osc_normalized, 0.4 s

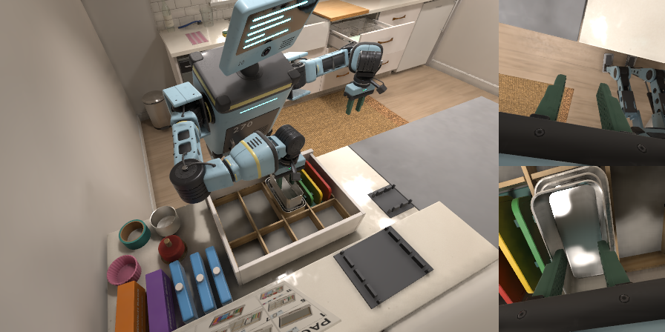R 413 -56 123, 0 0 -100, -14 -99 0, 40. L 300 390 196, 0 0 -100, -14 -99 0, 41. Base. Camera 825 -419 802, -60 32 -73, 52 85 -6

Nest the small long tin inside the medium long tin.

[0.000, 0.001, -0.185, 0.000, 0.000, 0.000, 0.21, 0.000, 0.000, 0.000, 0.000, 0.000, 0.000, 0.26, 0.000, 0.000, 0.000]
